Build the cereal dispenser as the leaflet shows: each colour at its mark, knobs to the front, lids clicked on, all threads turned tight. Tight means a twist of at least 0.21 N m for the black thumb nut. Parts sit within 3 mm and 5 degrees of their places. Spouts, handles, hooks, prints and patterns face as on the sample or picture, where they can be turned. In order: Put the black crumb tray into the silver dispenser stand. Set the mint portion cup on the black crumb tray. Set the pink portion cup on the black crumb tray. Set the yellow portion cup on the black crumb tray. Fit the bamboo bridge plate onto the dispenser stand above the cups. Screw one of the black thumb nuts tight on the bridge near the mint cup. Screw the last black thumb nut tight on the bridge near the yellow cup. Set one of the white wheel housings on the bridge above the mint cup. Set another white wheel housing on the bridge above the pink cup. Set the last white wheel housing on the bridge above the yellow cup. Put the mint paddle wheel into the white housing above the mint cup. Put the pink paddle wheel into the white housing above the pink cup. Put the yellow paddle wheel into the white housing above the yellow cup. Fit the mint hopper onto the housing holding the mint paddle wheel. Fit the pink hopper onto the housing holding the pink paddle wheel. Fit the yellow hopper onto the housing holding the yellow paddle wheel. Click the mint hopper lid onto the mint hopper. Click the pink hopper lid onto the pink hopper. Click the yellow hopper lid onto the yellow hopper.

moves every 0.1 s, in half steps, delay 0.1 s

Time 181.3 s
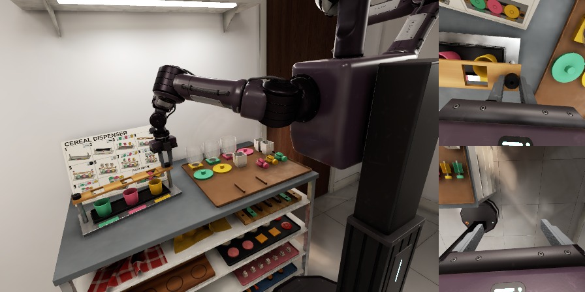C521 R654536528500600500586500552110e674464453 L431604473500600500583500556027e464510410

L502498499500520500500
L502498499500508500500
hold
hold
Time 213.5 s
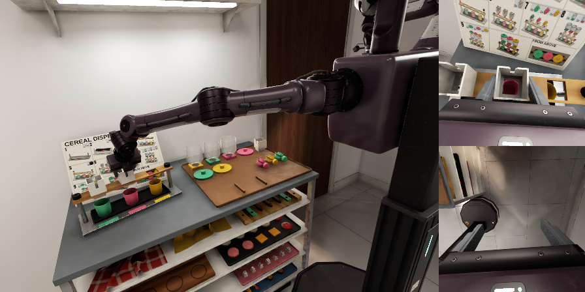C521 R690535547500600500586500552110e711464473 L394596448461577551580500560055e495525394

L503504500
L504498499
hold
hold
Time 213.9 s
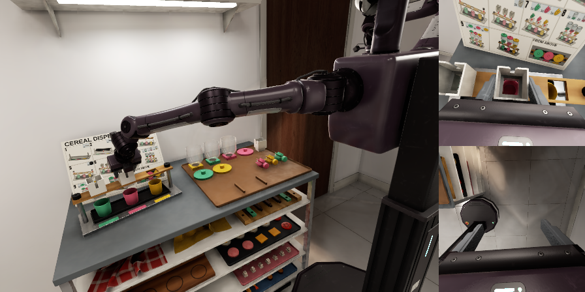C521 R691536547500600500586500552110e711464473 L394597448461577551580500561055e495526395

hold
hold
hold
L503498500500500500513
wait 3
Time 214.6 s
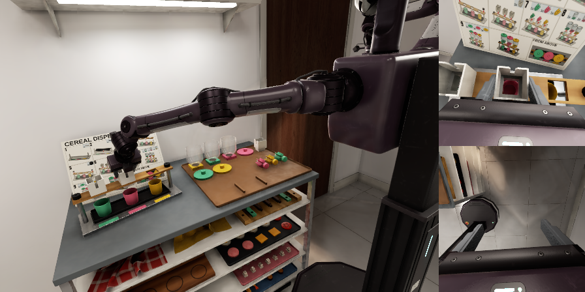C521 R691536547500600500586500552110e711464473 L394597448461577551580500560055e495526395

hold
L504488499
L504474499
L504454499
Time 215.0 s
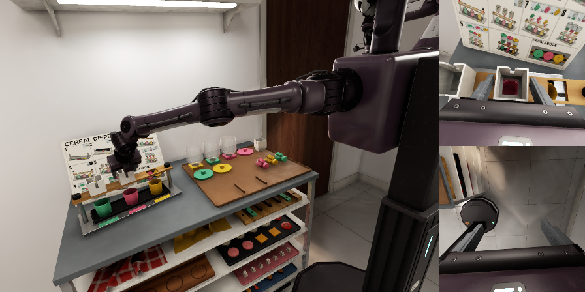C521 R690535547500600500586500552110e711464473 L394596448461577551580500560068e495526394

L507432503500500500506
L522426516500502500500
L541434539
L558452559500504500500
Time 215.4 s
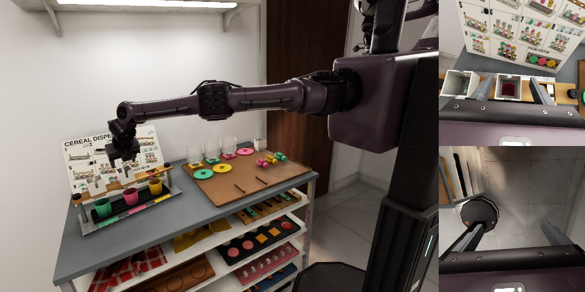C521 R690535547500600500586500552110e711464473 L395584450461577551580500560068e496521392

L569472571500504500500
L572488576500504500500
L574498578500504500500
L575504579500504500500
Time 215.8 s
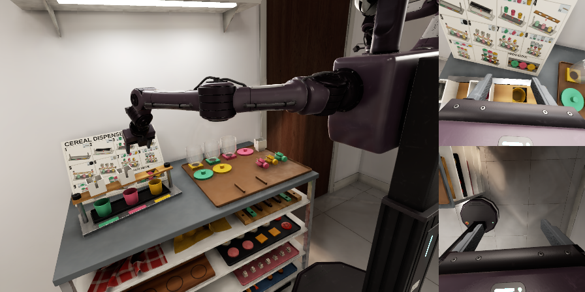C521 R691536547500600500586500552110e711464473 L409577464462577552581500558074e497520385

L575506579502506499500
L574510578502506499500
L574510578500506500500
L575510576500506500500e495490531
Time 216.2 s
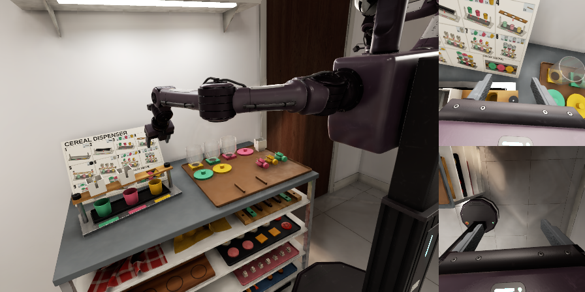C521 R691536547500600500586500552110e711464473 L425579482465577554583500555074e497520386

L576510574e494486536
L576510574500504500500
L577512572500506500500
L579510571500506500500
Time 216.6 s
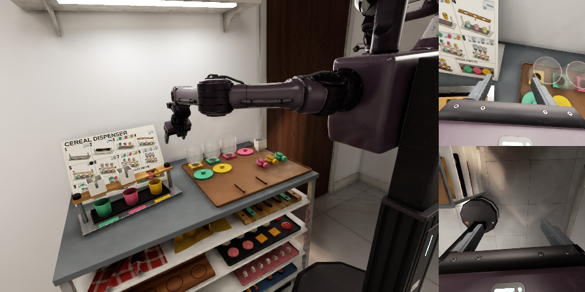C521 R691536547500600500586500552110e711464473 L441582499466577555585500552074e495518393

L582510569500506500500
L583512566500506500500
L581512565502506499500
L586510564502506499500e503492559
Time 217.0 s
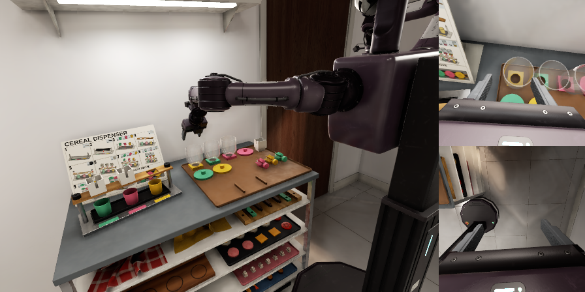C521 R691536547500600500586500552110e711464473 L458585514469577556588500548074e495518403

L586510561501506502500
L586510561501506502500
L587512558500506500500
L588512557500506500500
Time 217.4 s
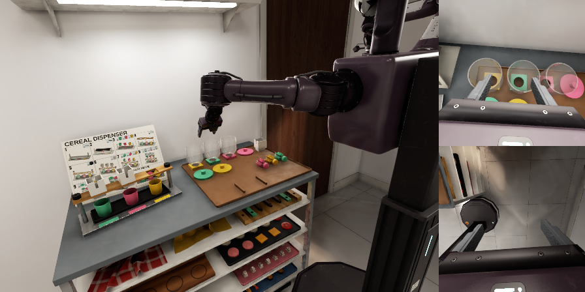C521 R691536547500600500586500552110e711464472 L477588529471576558590500545074e496517415

L591512555500506500500
L592510552500506500500
L591510550500506500500e526500570
L592512549e533498573
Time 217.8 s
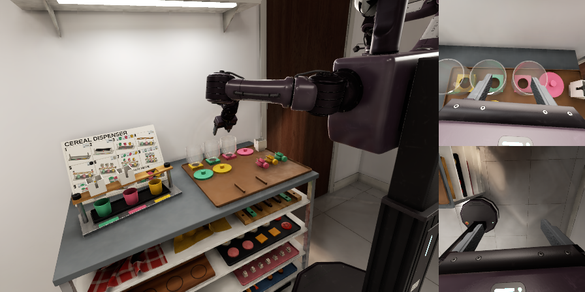C521 R691536547500600500586500552110e711464472 L497591541474577559591500540074e500518429

L591512548500504500500
L593512546500506500500
L591510548
L593514546500504500500
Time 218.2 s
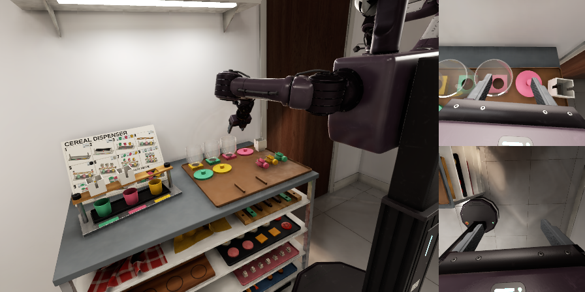C521 R691536547500600500586500552110e711464472 L517593553476577560593500537074e507518444

L593516546502506499500
L589522544
L588530543500504500500
L578538540
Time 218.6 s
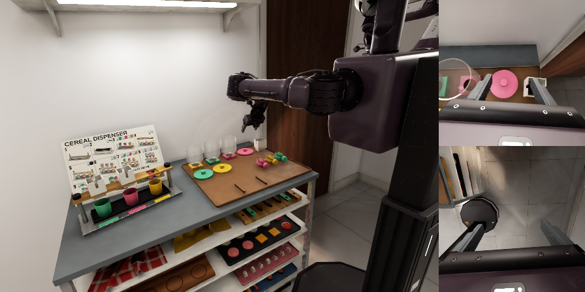C521 R691536547500600500586500552110e711464472 L538598563478577560594500534074e518522458

L565550532
L543548518502502499500
L519536506
L502520499
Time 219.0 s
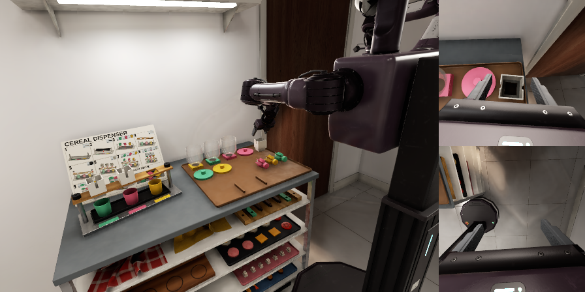C521 R691536547500600500586500552110e711464472 L553608571479577560595500533074e531529467

hold
L499498498501500502500
hold
hold
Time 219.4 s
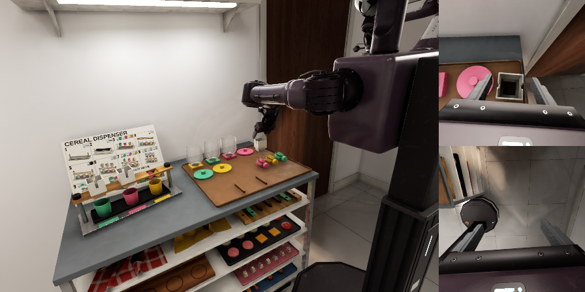C521 R691536547500600500586500552110e711464472 L553611571479577561595500532074e531531467

hold
hold
L495498494
L495498494e501494502
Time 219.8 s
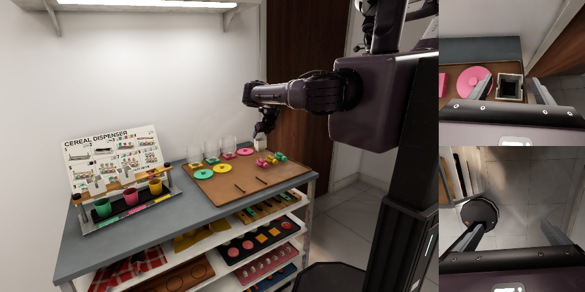C521 R691536547500600500586500552110e711464472 L553611571479576561595500532074e532531467

L496498495
hold
hold
L500500497
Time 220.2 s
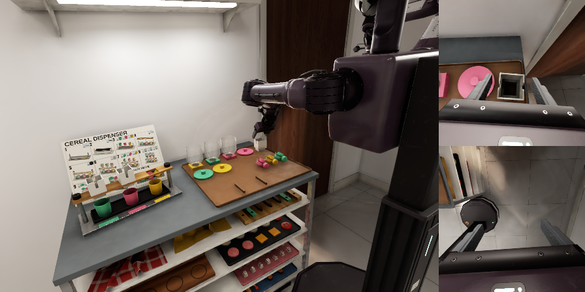C521 R691536547500600500586500552110e711464472 L552611571479576561595500532074e531530467

L500508497
L499520496
L498532497
L499538498
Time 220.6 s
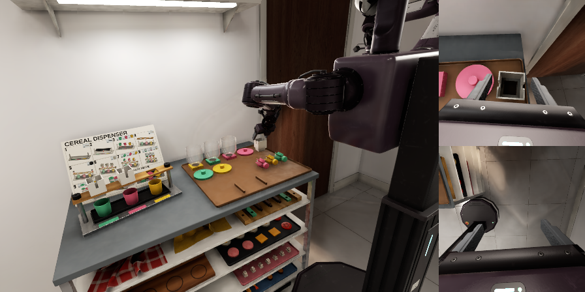C521 R691536547500600500586500552110e711464472 L552614571479576561595500532074e532531467

L500534497
L499522496
L499510496
hold
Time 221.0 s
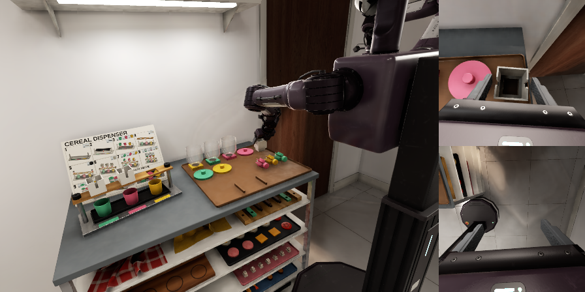C521 R691536547500600500586500552110e711464472 L552621571479576561595500532074e533535468

hold
L499498498500500500475
hold
hold
hold
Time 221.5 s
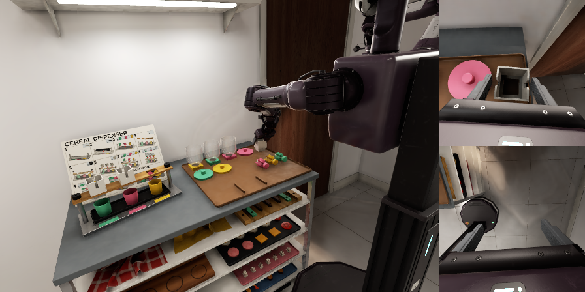C521 R691536547500600500586500552110e711464472 L552621571479576561595501532074e534535468

hold
hold
hold
L499496496500500500493
hold
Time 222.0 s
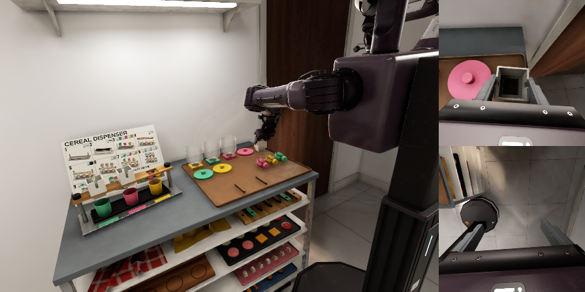C521 R691536547500600500586500552110e711464472 L552621571479577561595501532056e534535468

hold
hold
L499486498
L498470494500502500500
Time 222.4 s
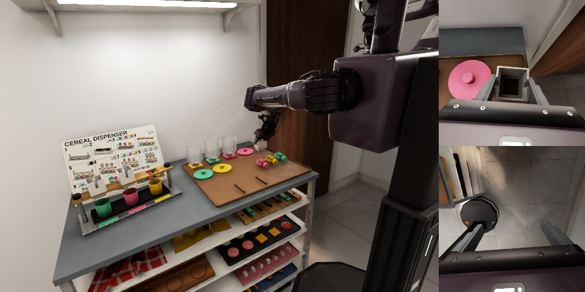C521 R691536547500600500586500552110e711464472 L552621571479577561595501532055e534535468

L490450480500508500500
L480440462500514500500
L467440440499520498500
L457448420499524498500
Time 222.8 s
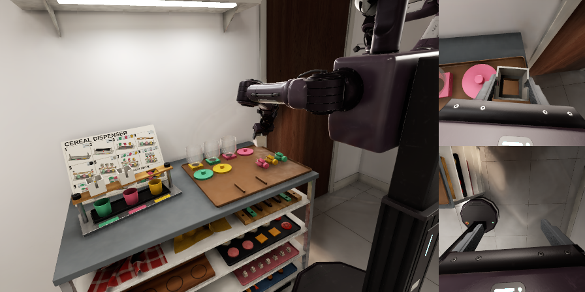C521 R691536547500600500586500552110e711464472 L550610566483577562597501525055e526529464

L451456412500528500500
L453462411500532500500
L453466411499534498500e436466398
L452466409499534498500
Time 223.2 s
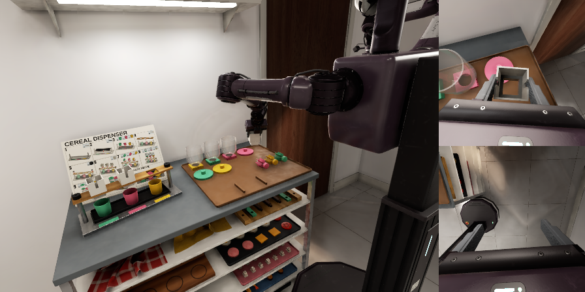C521 R691536547500600500586500552110e711464472 L539601547497577564600501503055e507520444

L448466412502536499500
L443466415502538499500
L437466420500538500500
L432466423500538500500
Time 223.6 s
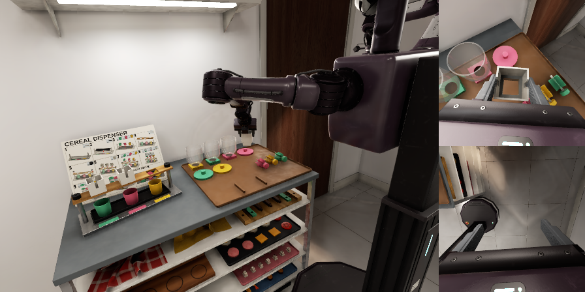C521 R691536547500600500586500552110e711464473 L527593529515576563597500476055e497516419

L427466427497538500500
L424466432497538500500
L420466437500538500500
L418466441500536500500
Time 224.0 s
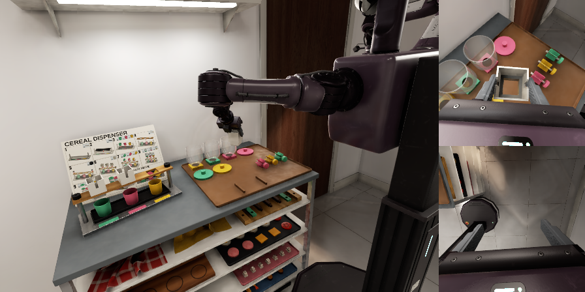C521 R691536547500600500586500552110e711464473 L512586514532577556586500450055e495515402

L413466445500534500500
L410466447498532501500
L409468450498530501500
L410470451500526500500
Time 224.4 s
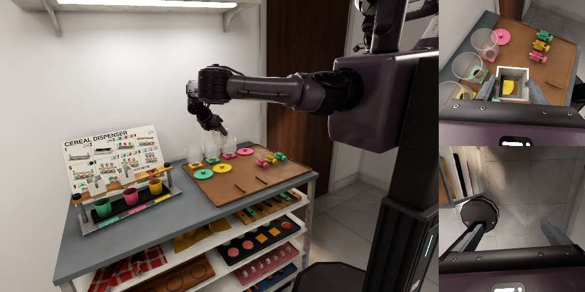C521 R691536547500600500586500552110e711464473 L492579502545577546571500430055e496512400

L416478455500520500500
L422488460498516501500
L447502474
L473512487
